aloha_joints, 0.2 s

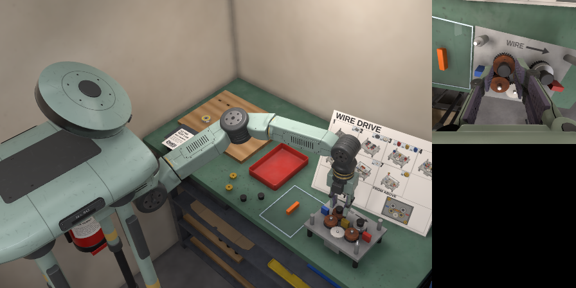R joints 6 108 95 68 72 92 -90, 696 -407 117, 0 0 -100, 28 -96 0, 37. Torso joints 614. Camera -168 -1031 1335, 42 62 -66, 77 -63 -10
[0.106, 1.877, 1.656, 1.191, 1.252, 1.609, -1.569, 0.31, 0.614]

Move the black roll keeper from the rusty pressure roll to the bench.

[0.103, 1.872, 1.659, 1.198, 1.256, 1.601, -1.573, 0.31, 0.614]
